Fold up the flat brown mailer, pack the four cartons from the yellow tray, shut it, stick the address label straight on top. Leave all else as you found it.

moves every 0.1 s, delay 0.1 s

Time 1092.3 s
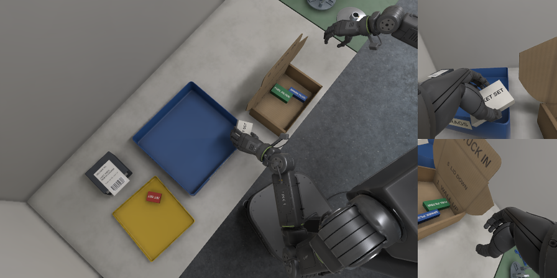C573 R620736415492600503406491533036t512515604i517563605m503564605r490563602l477565591e703685361 L539751332491578562595526481054t513494605i518428606m504428606r489429602l477429592e573726225

L553499538488517495500e481505543
L553499539486517495500e476502549
L552500538485517496500e484501554
L552500538484517497500e495499557
L551502538484517497500e507497558
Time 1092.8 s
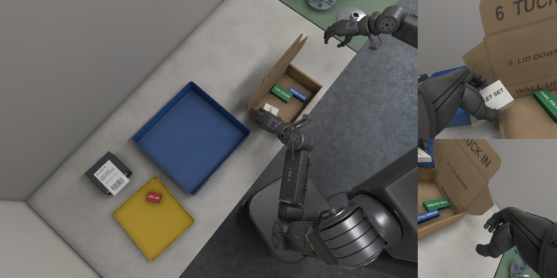C573 R620736415492600503406491533036t512515604i517563605m503564605r490563602l477565591e703685361 L562752349509588547588515456054t513494605i518428606m504428606r489429602l477429592e567728243

L544510533485515497500e510495551
L531523523487511497500e509495537
L517536512491507498500e506497521
L506544503495503499500e503499508
L501544499
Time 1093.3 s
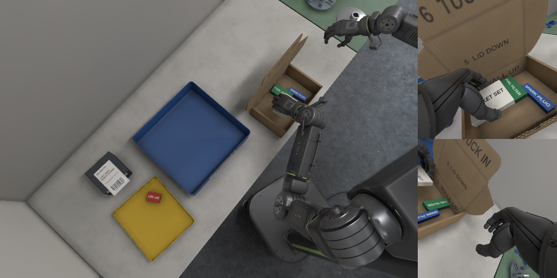C573 R621736415492600503406491533036t512515604i517563605m503564605r490563602l477565591e703685361 L579759362519595526579501438054t513494605i518428606m504428606r489429602l477429592e570727262

L499541498
L500535498
L500529498
L499520498
L499511498
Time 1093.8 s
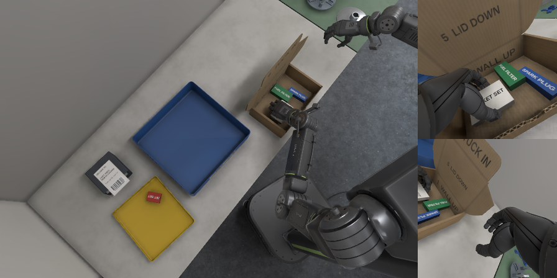C573 R620736415492600503406491533036t512515604i517563605m503564605r490563602l477565591e703685361 L580775362519595524578500437054t513494605i518428606m504428606r489429602l477429592e571727262

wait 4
Lt500498500i500501500r500501500
Lt501500500i499500500m500501500r500501500
Lt500501500i500499500m500499500r500499500l500499500
Lt500502500i500498500m500498500r500498500l500498500
Lt499502500i500497500m500497500r500497500l500497500
Lt500503500i500497500m500496500r500497500l500499500
Lt500505500i500495500m500494500r500493500l500495498
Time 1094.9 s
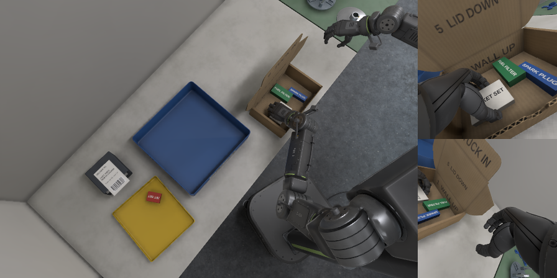C573 R620736415492600503406491533036t512515604i517563605m503564605r490563602l477565591e703685361 L579778361519595524578500437058t513496605i518426606m504426606r489427602l477426592e571727262

Lt500504500l500494498
Ll500495499
Li500499500
L500492499l500499499
L500480499
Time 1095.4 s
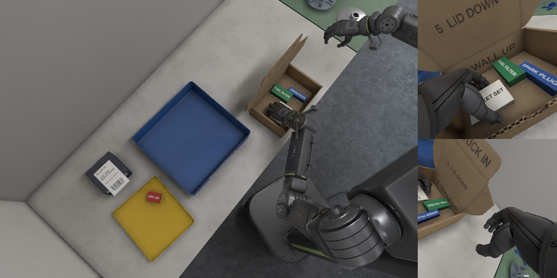C573 R620736415492600503406491533036t512515604i517563605m503564605r490563602l477565591e703685361 L580778361519595524578500437068t513501605i518421606m504420606r489420602l477421590e572727262

L500464499502500500500
L500449498504499500500e495501496
L493444493508498501500e492501489
L482448485511495502500e487502479
L468462475512493503500
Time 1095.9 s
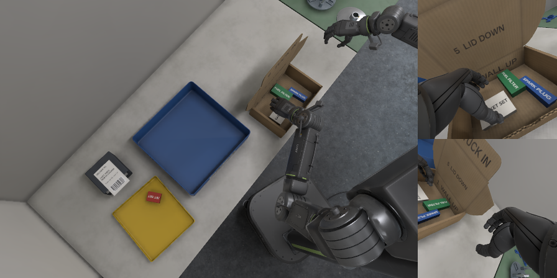C573 R620736415492600503406491533036t512515604i517563605m503564605r490563602l477565591e703685361 L579763361519594528579503438068t513501605i518420606m504420606r489420602l477422590e570727260

L456479466512491504500
L447491460511491505500
L444497458510491505500e476496450
L443499458508491505500e475492451
L444499458507491506500e476489454
